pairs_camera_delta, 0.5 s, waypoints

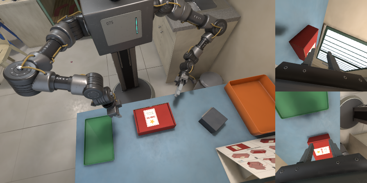R -107 112 789, 22 44 87, -20 -85 49, 50. L 255 17 899, -38 89 -23, 0 -25 -97, 40. Base. Camera 1717, -6 -49 -87

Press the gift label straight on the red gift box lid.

done
